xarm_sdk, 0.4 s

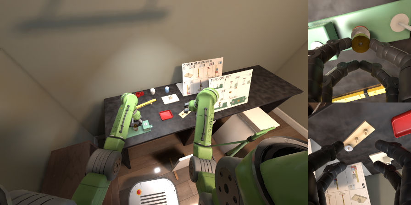R 502 -320 187, 38 -10 -92, 26 96 0, 44, tips 18 -30 147, 18 30 146, -18 30 146, -18 -30 146. L 517 67 82, 0 -1 -100, 7 100 -1, 21, tips 18 20 146, 18 -18 146, -18 -6 142, -18 7 142. Base. Head -8 50. Camera 111 -12 783, 63 -9 -77, -14 -99 0
right.set_servo_cartesian([502.4, -320.2, 186.5, 179.8, 23.1, 164.6])
right.set_gripper_position(297)
right.move_thumb(18.4, -30.0, 146.5)
right.move_index(18.4, 30.1, 146.5)
right.move_middle(-18.4, 30.0, 146.5)
right.move_ring(-18.4, -30.0, 146.5)
left.set_servo_cartesian([516.8, 67.5, 81.5, -179.7, 0.0, 176.1])
left.set_gripper_position(144)
left.move_thumb(18.0, 19.6, 146.4)
left.move_index(18.4, -17.8, 145.9)
left.move_middle(-18.4, -6.5, 141.6)
left.move_ring(-18.4, 6.9, 141.9)
base.move(0.0, 0.0, 0.0)
head.move(-8.0, 49.9)

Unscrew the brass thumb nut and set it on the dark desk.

right.set_servo_cartesian([501.7, -320.1, 186.9, 179.8, 23.1, 164.6])
right.move_thumb(18.4, -30.5, 146.5)
right.move_index(18.4, 29.7, 147.0)
right.move_middle(-18.4, 29.7, 147.0)
right.move_ring(-18.4, -29.7, 147.0)
left.set_servo_cartesian([507.5, 83.2, 82.0, -179.7, 0.1, 232.9])
left.set_gripper_position(45)
left.move_thumb(18.4, 7.7, 142.3)
left.move_index(18.4, -3.5, 140.2)
left.move_middle(-18.4, -4.1, 140.5)
left.move_ring(-18.4, 4.5, 140.3)
base.move(-0.2, -0.1, 0.0)
